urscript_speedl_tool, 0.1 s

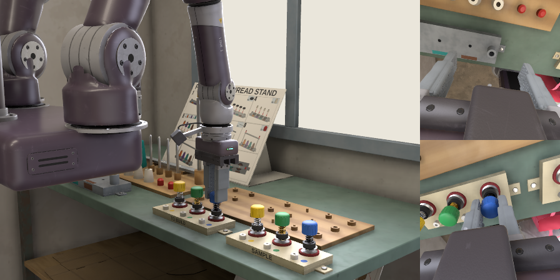R 12 313 1123, -1 100 0, 57 1 -82, 26. L -232 195 1446, 0 100 0, 64 0 -76, 94. Base. Camera 385, 0 17 99, 100 1 0

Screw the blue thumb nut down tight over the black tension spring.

speedl(in_tool([0.000, 0.000, 0.000, 0.02, 0.01, 2.32]), a=5) # right
rq_move(255) # right
speedl(in_tool([0.000, 0.000, 0.000, 0.00, 0.00, 0.00]), a=5) # left
rq_move(0) # left
set_base([0.000, 0.000, 0.00])
